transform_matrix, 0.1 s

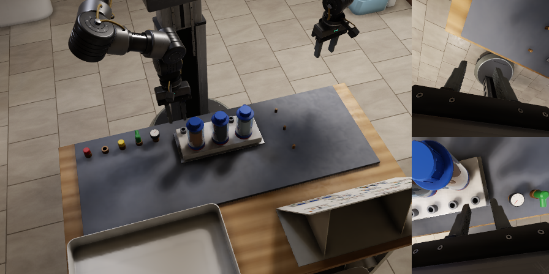R 458 -199 119, 31 -3 -95, -10 -100 0, 37. L 442 357 209, 0 0 -100, 10 -99 0, 50. Base. Camera 1322 -400 1200, -56 19 -81, 36 93 -3
right matrix: 0.945 -0.097 0.313 0.458 -0.091 -0.995 -0.033 -0.199 0.315 0.003 -0.949 0.119; gripper: 0.037
left matrix: 0.995 0.103 -0.001 0.442 0.103 -0.995 -0.001 0.357 -0.001 0.001 -1.000 0.209; gripper: 0.050
base: 0.000 0.000 0.000

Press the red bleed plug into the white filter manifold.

right matrix: 0.945 -0.097 0.311 0.449 -0.091 -0.995 -0.035 -0.260 0.313 0.005 -0.950 0.111
left matrix: 0.995 0.103 -0.001 0.442 0.103 -0.995 0.000 0.357 -0.001 0.000 -1.000 0.209
